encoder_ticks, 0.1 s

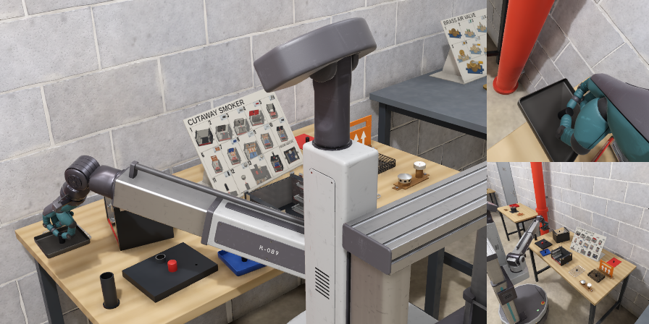R joints -38 105 215 -8 -71 13, 669 470 120, -3 -2 -100, 91 42 -3, 0, tips 18 34 104, 19 60 105, 7 32 70, -8 29 64, -17 31 57. Torso joints 448. Base. Camera -797 844 959, 76 -50 -41, -57 -82 -6
1618,3239,215,1955,1245,2198,0,18,34,104,19,60,105,7,32,70,-8,29,64,-17,31,57,448,0,0,2048

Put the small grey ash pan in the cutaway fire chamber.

1620,3252,206,2026,1238,2079,0,18,39,101,21,51,100,7,33,69,-8,29,63,-16,31,58,448,0,0,2048
